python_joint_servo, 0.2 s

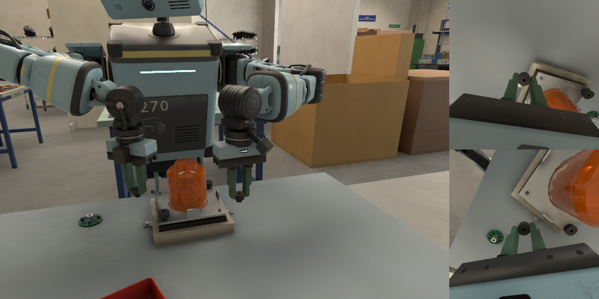R joints 125 31 -115 112 97 -69 -64, 432 -124 91, -1 1 -100, 64 77 0, 24. L joints 105 25 -89 87 -95 89 66, 530 105 92, 0 -1 -100, 8 -100 1, 23. Torso joints 459. Base. Camera 1128 -97 404, -91 26 -31, 28 96 -1
right.servo_j([2.187, 0.544, -2.007, 1.953, 1.689, -1.207, -1.112])
right.gripper.move(0.024)
left.servo_j([1.829, 0.429, -1.546, 1.511, -1.651, 1.547, 1.157])
left.gripper.move(0.023)
torso.move(0.459)
base.move(0.000, 0.000, 0.000)

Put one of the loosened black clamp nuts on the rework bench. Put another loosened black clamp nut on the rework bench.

right.servo_j([2.175, 0.591, -2.039, 1.926, 1.667, -1.194, -0.668])
right.gripper.move(0.000)
left.servo_j([1.812, 0.480, -1.562, 1.522, -1.660, 1.521, 0.666])
left.gripper.move(0.000)
